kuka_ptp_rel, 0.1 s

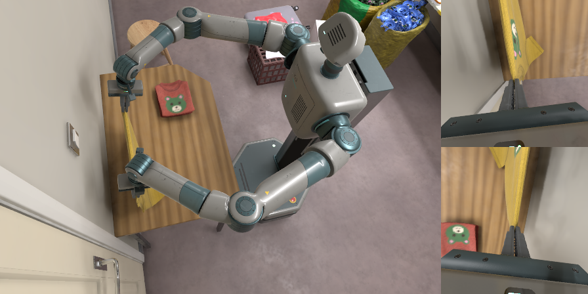R joints 91 26 -86 69 -100 84 -47, 803 -195 270, 22 0 -97, 97 0 22, 3. L joints 96 25 -96 68 -93 79 -47, 803 192 270, 22 0 -98, -98 0 -22, 4. Torso joints 742. Base. Camera 654 552 1387, -17 -39 -90, -97 24 8

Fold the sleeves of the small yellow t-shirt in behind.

R: PTP_REL {A1 0.62, A2 -0.10, A3 0.28, A4 -0.34, A5 -0.07, A6 -0.05, A7 -0.24}
R: GRIP(0.3)
L: PTP_REL {A1 0.65, A2 -0.18, A3 0.26, A4 -0.50, A5 -0.08, A6 0.20, A7 -0.38}
L: GRIP(0.5)
